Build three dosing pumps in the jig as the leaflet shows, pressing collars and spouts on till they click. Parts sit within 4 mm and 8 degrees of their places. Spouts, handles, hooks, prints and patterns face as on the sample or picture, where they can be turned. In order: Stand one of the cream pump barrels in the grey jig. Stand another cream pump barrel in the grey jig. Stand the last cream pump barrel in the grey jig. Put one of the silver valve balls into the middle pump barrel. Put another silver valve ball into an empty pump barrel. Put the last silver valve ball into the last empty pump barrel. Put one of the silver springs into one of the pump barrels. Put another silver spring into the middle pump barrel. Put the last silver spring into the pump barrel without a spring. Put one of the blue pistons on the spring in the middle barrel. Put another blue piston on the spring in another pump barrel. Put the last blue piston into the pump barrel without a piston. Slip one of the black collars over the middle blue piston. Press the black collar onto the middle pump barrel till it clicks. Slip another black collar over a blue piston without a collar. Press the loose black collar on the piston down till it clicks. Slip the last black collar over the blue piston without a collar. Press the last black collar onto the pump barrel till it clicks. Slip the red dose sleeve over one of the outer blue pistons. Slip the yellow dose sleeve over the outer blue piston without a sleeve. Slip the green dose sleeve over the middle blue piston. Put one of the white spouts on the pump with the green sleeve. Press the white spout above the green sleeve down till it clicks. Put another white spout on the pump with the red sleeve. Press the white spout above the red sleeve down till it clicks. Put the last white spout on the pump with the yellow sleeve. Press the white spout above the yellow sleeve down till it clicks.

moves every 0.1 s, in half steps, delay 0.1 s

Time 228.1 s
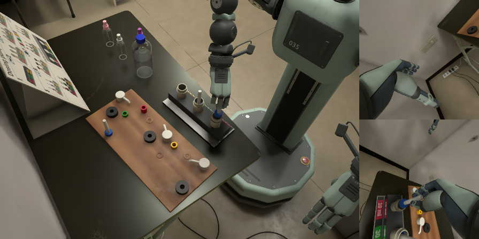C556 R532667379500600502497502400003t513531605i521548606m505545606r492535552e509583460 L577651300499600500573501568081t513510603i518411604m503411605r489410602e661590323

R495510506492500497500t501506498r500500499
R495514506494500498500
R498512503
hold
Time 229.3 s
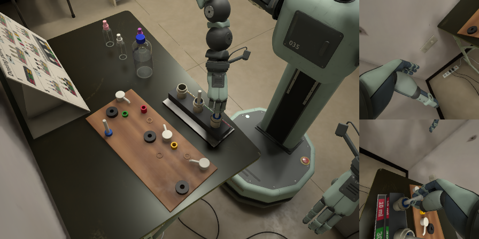C556 R531675380501600497497497400003t513531605i520548606m505545606r492535550e505589460 L577651300499600500573501568081t513510603i518411604m503411605r489410602e661590323

R500516503t501511496r500501498
Rt501510496
Rt501509497i499494498m500497499
hold
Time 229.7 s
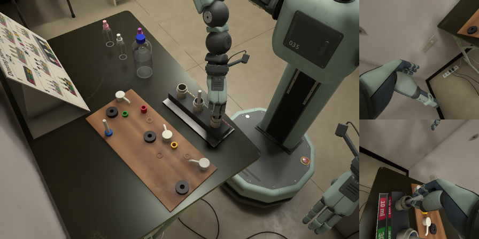C556 R531677380501600497497497400002t514531605i520548605m505545605r492536548e505590459 L577651300499600500573501568081t513510603i518411604m503411605r489410602e661590323

Rt501510497i498493498
Rt501511496m500496498
Rt501512496r500500499
hold
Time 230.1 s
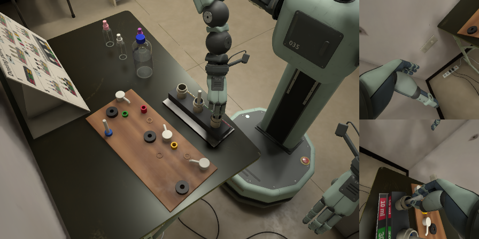C556 R531677380501600497497497400002t514532605i520548606m506545606r492536548e505590459 L577651300499600500573501568081t513510603i518411604m503411605r489410602e661590323

Ri498492497
hold
hold
hold
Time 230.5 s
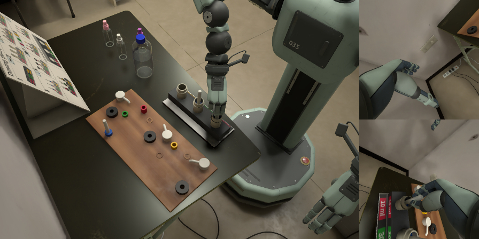C556 R531677380501600497497497400002t514531605i520548606m506545606r492536547e505590459 L577651300499600500573501568081t513510603i518411604m503411605r489410602e661590323

hold
hold
hold
Rt501511496i499493497
